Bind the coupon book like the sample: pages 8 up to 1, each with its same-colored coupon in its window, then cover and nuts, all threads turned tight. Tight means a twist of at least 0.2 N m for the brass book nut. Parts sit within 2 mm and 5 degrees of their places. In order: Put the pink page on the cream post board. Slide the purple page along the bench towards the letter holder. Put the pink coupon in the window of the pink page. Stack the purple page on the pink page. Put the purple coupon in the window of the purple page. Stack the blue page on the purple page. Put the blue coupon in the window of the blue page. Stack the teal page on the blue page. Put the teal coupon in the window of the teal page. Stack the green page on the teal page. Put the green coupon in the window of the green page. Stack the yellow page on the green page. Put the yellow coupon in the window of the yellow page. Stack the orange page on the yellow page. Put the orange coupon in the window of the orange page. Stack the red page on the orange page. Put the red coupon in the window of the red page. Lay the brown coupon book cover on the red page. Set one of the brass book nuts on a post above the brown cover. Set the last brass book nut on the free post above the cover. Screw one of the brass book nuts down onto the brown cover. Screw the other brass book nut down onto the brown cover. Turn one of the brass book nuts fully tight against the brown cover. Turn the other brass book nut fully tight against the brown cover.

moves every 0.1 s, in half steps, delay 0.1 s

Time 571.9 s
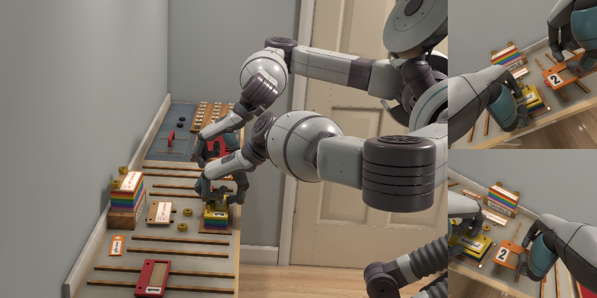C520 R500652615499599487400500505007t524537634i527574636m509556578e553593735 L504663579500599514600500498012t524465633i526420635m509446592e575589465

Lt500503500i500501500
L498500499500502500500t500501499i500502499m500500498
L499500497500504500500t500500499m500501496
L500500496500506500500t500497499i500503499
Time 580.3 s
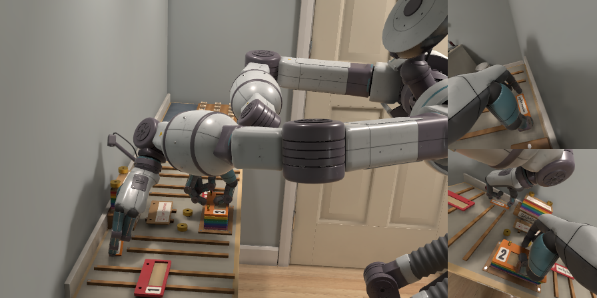C520 R498660575500599486400501508007t524537634i527574636m509556578e536597697 L444667538469595498493500600046t523487653i521397654m509446592e545592496

R497482501t500498500 Lt498500500
R498468508t500497500i499505500m500499503 Lt497500500
R500466528t500497500i499506500m500500507
R502472552t500499500m500501508e516482556 Lt497501500
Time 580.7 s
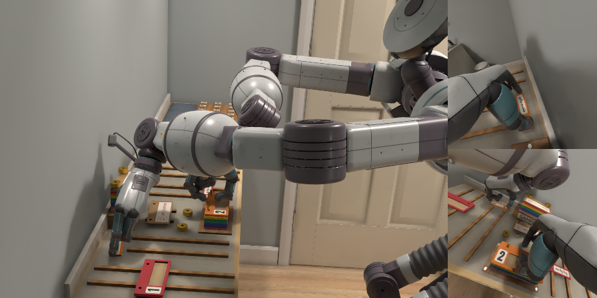C520 R498655577500599486400501508011t524535634i526578636m509555580e536595700 L444667538469595498493499600046t523488653i521397654m509445593e545592496

R504484581t500501500m500500507e526484578
R503496601500498500500m500500507e537496596
R506506610m499499506e545504605 Lt496500500
R507512611e551506604
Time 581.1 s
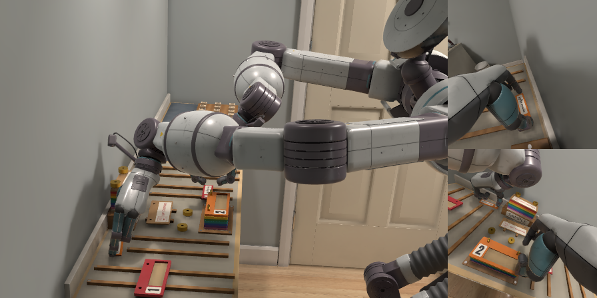C520 R499652595499599486400500507013t524535634i526581636m509555590e544594719 L444667538469595498493499600046t522488653i521397654m509445593e545592496

R506512610501498498500e556506602 L500510500t496501501
R506512610m500500501e560508595
R506514610e568508598
R504514609500498500500e572508588 Lt496501500
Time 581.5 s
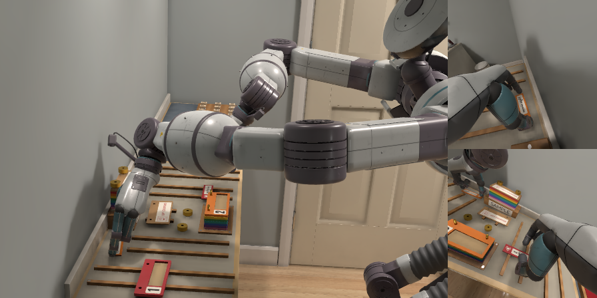C520 R500654619499599486400500506012t524535634i526581636m508555592e558595741 L444667537469595498492499600046t522488654i521397654m509445593e545592496

R505514607e575508583
R505514602e576508576 Lt496501499
R503510587e568504563
R503508567
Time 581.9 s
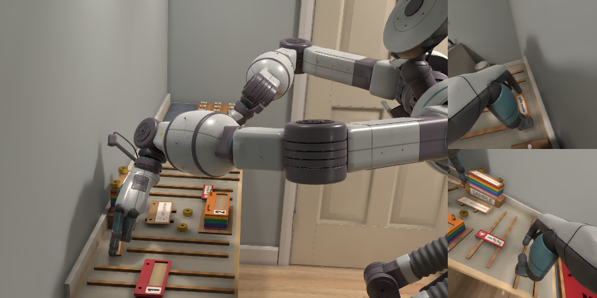C520 R502657642499599486400500505012t524535634i526581636m508555593e574597758 L444667538469595498492499600046t522487654i521397654m509445593e545592496

R502506545 Lt495502499
R500504528
R500504512
hold
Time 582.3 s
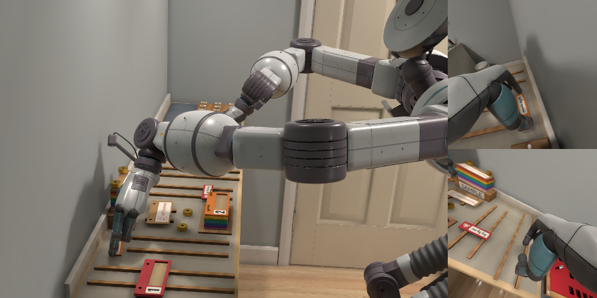C520 R502658651499599486400500505012t524535634i526581636m508555593e579598762 L444667537469595498492499600047t522488653i521397654m509445593e545592496

hold
R498500499 Lt495501500
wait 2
L501508498
L502506497
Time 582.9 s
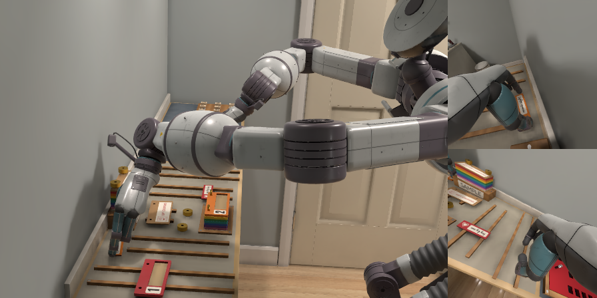C520 R502658651499599486400500505012t524535634i526581636m508555593e579598763 L444667537469595498492499600047t522488653i521397654m509445593e545592496

L501504494t495500500
L501504494
L502504492
L502504492t497498500
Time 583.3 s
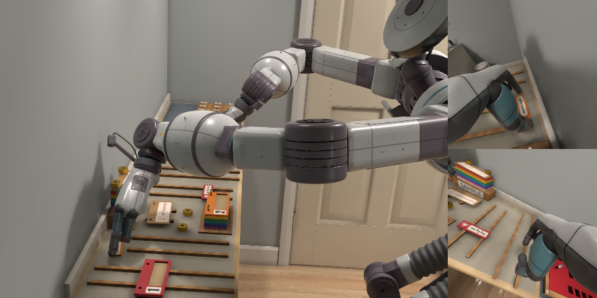C520 R502658651499599486400500505012t524535634i526581636m508555593e579598763 L444667536469595498492500600049t519490653i521397654m509445593e546592495

L501504494t498497500
Lt499497500
Lt500496500
Lt501496500
Lt502496500
hold
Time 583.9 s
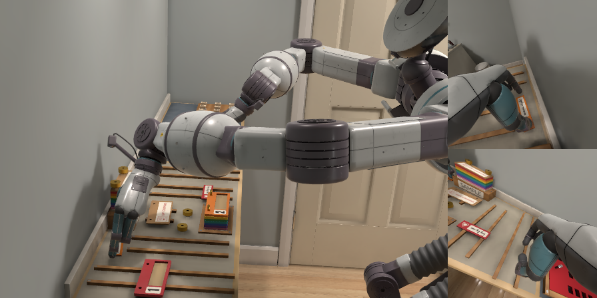C520 R502658651499599486400500505012t524535634i526581636m508555593e579598763 L444667536469595498493500600048t519489653i521397654m509445593e546591495

Rt500499502i499502503 Lt503496500
Rt501489512i497514514
Rt501471519i496532518
Rt502459516i497538513 Lt502497501
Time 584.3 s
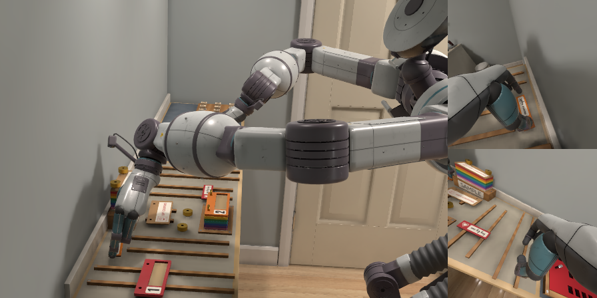C520 R502658651499599486400500505031t525524645i522597650m508555593e579598763 L444667535469595498493500600046t521487653i521397654m509445593e546592495

Rt500464507i499530504
Rt497479500 Lt502499501
Ri500508499
Rt497496499
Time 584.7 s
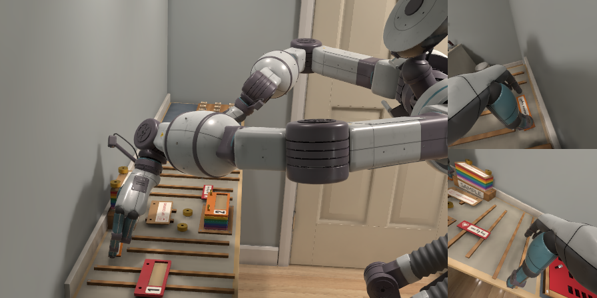C520 R502658651499599486400500505080t523490653i521627654m508555593e579598763 L444667535469595498493500600045t522486654i521397654m509445593e546591495

Lt502500500
L500500500500500500500
Rt500499500 L502492501t502501499
L506484501497500501500t500502499i500499500
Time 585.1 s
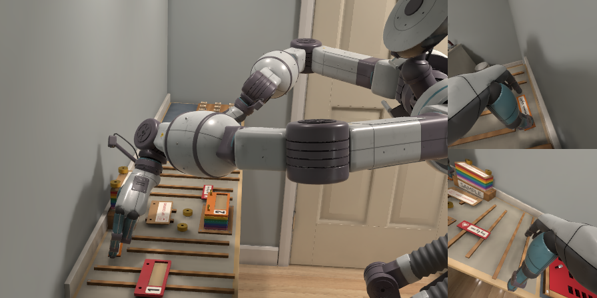C520 R502658651499599486400500505084t521487652i521628653m508555593e579598763 L444667535469595498493500600045t524486654i521397654m509445593e546591495

L512482503t498506500i500495500
L514488504
L511494502t498504500
hold
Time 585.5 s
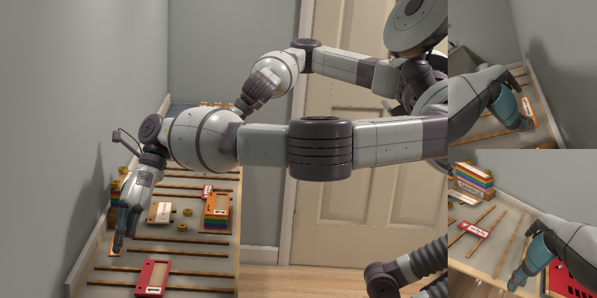C520 R502658651499599486400500505084t521486652i521628653m508555593e579598763 L447664536469595497493501600053t522492654i521392655m509445593e547590494

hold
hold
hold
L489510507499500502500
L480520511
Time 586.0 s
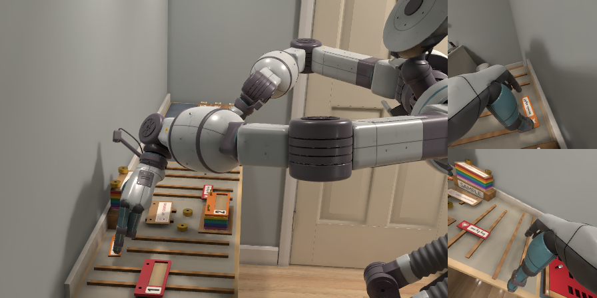C520 R502658651499599486400500505084t521486652i521628653m508555593e579598763 L447664536469595497493501600053t522492653i521392654m509445593e547589493

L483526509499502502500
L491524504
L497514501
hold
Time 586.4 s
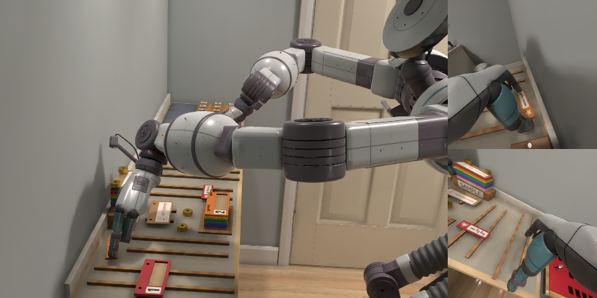C520 R502658651499599486400500505084t521486652i521628653m508555593e579598763 L444668538468595497494501600053t521492653i521392654m509445593e545592496

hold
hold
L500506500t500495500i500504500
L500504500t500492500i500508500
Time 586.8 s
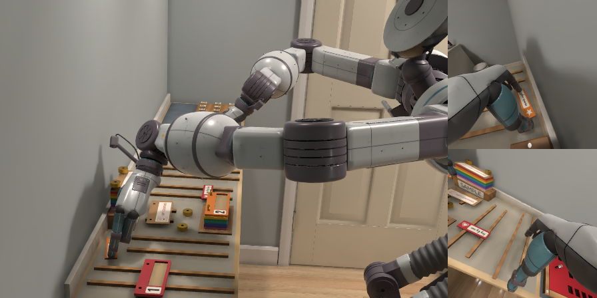C520 R502658651499599486400500505084t521486652i521628653m508555593e579598763 L444668538468595497494501600053t522492653i522392654m509445593e545592496

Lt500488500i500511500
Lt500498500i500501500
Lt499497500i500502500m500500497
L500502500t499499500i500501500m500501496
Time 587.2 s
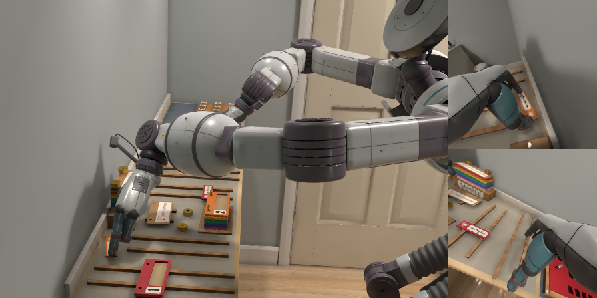C520 R502658651499599486400500505084t521486652i521628653m508555593e579598763 L444668538468595497494501600043t522485653i522399655m509445593e545591496

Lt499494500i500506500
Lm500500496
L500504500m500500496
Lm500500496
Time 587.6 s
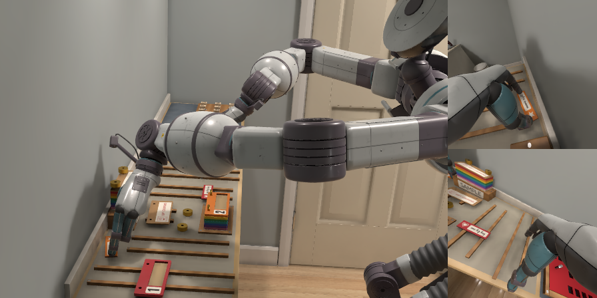C520 R502658651499599486400500505084t521486652i521628653m508555593e579598763 L444668538468595497494501600042t522485653i521399655m509446589e545591496

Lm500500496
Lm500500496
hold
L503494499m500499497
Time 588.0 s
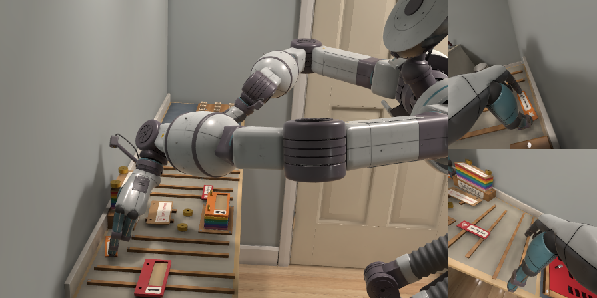C520 R502658651499599486400500505084t521486652i521628653m508555593e579598763 L444668538468595497494501600042t522485653i521399655m509446583e545591496

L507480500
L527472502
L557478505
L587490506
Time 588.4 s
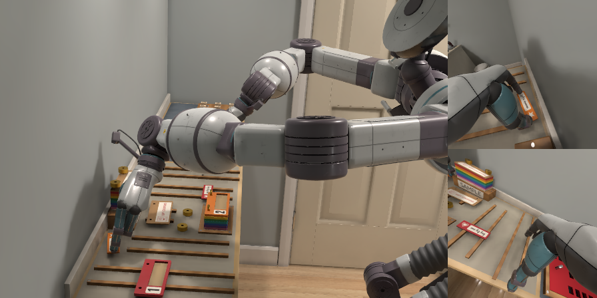C520 R502658651499599486400500505084t521486652i521628653m508555593e579598763 L448664538468595497494501600043t521485653i521399655m509445580e548588493

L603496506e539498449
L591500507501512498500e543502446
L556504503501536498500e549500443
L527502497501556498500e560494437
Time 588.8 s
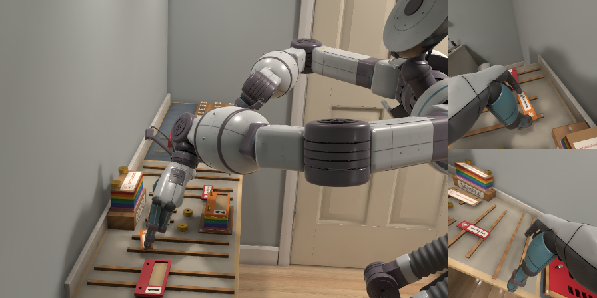C520 R502658651499599486400500505084t521486652i521628653m508555593e579598763 L467663540467594499501501600043t521485653i521399655m509445580e557588481

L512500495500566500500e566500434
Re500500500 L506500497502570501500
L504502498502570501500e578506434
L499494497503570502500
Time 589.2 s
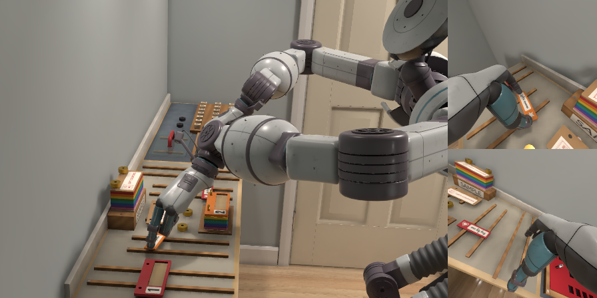C520 R502659651500599486400501505084t521486652i521628653m508555593e579599763 L470664540470595512542501591043t521485653i521399655m509445580e568588471

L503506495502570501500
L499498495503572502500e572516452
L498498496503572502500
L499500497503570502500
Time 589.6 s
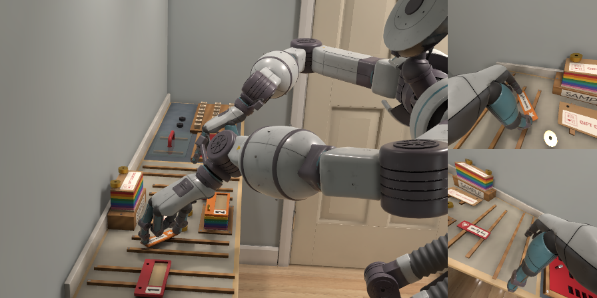C520 R502658651499599486400500505084t521486652i521628653m508555593e580598763 L470663540481595526582501557043t521485653i521399655m509445580e583589460

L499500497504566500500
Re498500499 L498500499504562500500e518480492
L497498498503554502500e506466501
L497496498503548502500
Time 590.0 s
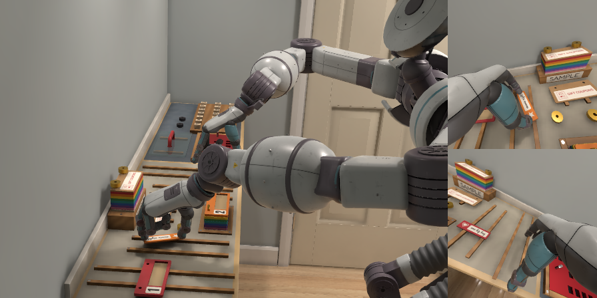C520 R502658651499599486400500505084t521486652i521628653m508555593e579598763 L471664540496594534599500512043t521485653i521399655m509445580e590588456

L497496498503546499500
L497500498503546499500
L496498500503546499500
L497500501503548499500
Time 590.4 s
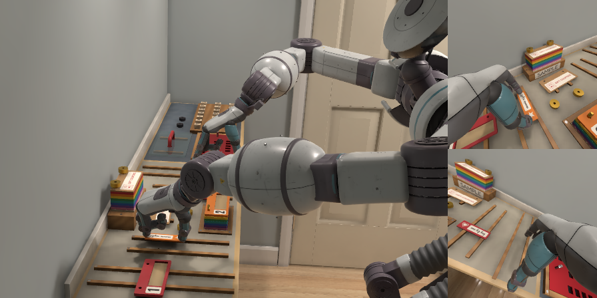C520 R502658651499599486400500505084t521486652i521628653m508555593e579598763 L471663540507594534597501477043t521485653i521399655m509445580e588586457

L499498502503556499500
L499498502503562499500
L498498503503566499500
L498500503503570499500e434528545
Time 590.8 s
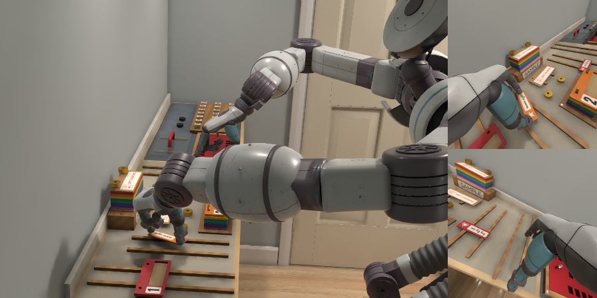C520 R502658651499599486400500505084t521486652i521628653m508555593e579598763 L471663540522593528577501436043t521485653i521399655m509445580e578592463

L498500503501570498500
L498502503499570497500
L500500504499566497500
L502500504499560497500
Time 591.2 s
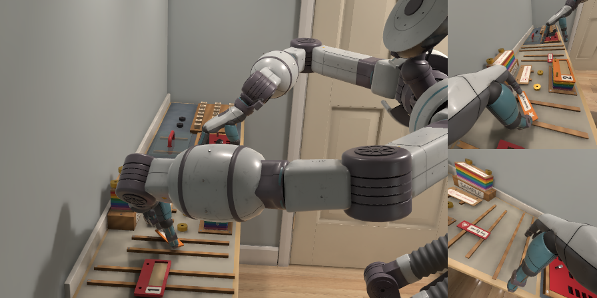C520 R502658651499599486400500505084t521486652i521628653m508555593e579597763 L472663540534593515535502406043t521485653i521399655m509445580e562596475

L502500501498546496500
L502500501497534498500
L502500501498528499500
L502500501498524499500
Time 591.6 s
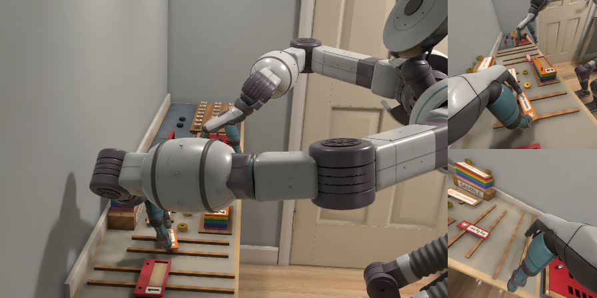C520 R502658651499599486400500505084t521486652i521628653m508555593e579597763 L472663540537593503503502400043t521485653i521399655m509445580e554597484

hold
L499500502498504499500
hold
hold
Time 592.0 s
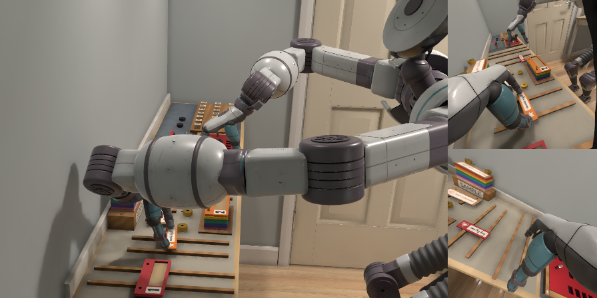C520 R502658651499599486400500505084t521486652i521628653m508555593e579597763 L473663540538593499495501400043t521485653i521399655m509445580e552597486

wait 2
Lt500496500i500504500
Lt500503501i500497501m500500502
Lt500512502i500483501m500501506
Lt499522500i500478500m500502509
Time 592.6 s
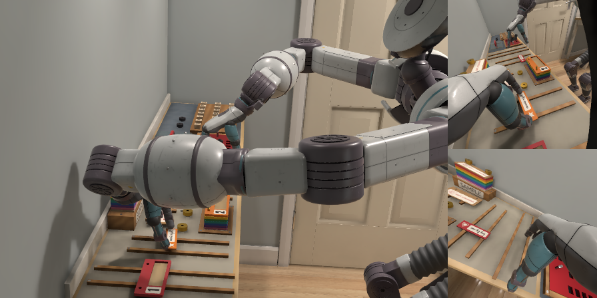C520 R502658651499599486400500505084t521486652i521628653m508555593e579597763 L473663540538593499495501400044t521486654i521397655m509445581e552597487

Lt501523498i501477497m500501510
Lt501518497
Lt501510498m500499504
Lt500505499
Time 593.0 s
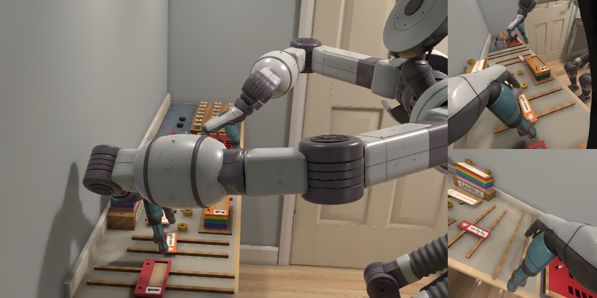C520 R502658651499599486400500505084t521486652i521628653m508555593e579597763 L473663540538593499495501400082t522511653i522372653m509446592e552597487

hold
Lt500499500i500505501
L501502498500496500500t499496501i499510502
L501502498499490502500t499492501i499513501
